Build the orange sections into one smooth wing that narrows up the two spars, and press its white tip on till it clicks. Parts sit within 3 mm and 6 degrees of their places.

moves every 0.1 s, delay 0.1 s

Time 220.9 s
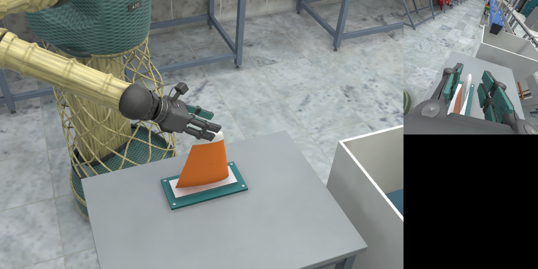C543 R499714492577557529535500406043e345640500

R474463492e471491513
R479470494e476495510
R485478495
R492489497
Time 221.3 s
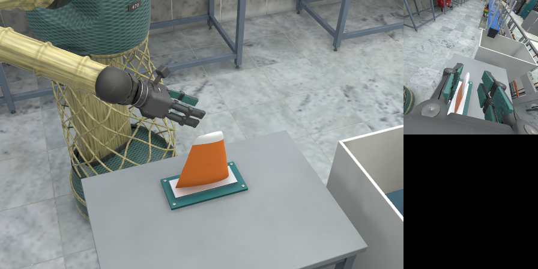C543 R490701489577557529535500406043e335637504

hold
hold
hold
hold
hold
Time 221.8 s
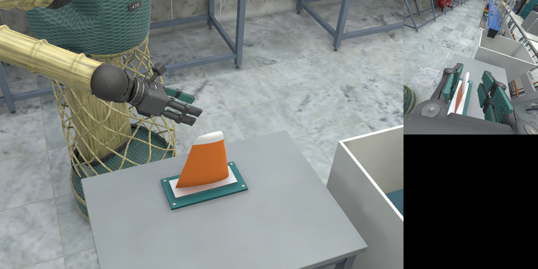C543 R489701488577557529535500406043e334637505

hold
R501499502
hold
hold
hold
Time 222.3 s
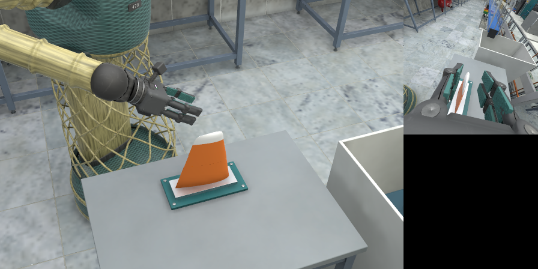C543 R490700489577557529535500406043e334637505

hold
hold
hold
hold
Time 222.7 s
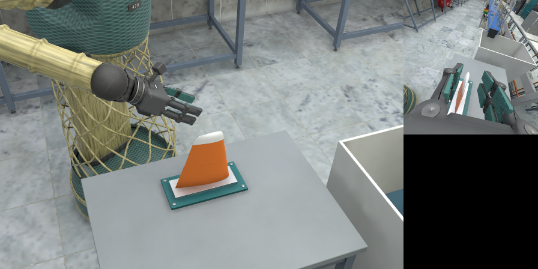C543 R490700489577557529535500406043e334637505

hold
hold
